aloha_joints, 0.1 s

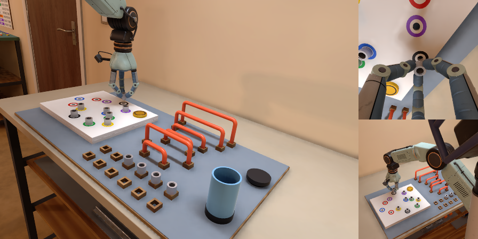R joints -18 42 69 -3 60 18, 576 184 71, 1 0 -100, 100 1 1, 15, tips 0 -13 146, 15 8 146, -14 8 146. Torso joints 256. Base. Camera 51 -501 362, 72 57 -40, 65 -75 9
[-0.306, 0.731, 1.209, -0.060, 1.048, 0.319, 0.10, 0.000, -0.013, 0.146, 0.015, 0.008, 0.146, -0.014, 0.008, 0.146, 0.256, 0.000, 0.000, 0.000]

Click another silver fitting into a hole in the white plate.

[-0.307, 0.739, 1.205, -0.060, 1.043, 0.321, 0.00, 0.000, -0.006, 0.143, 0.004, 0.002, 0.140, -0.003, 0.003, 0.141, 0.256, 0.000, 0.000, 0.000]
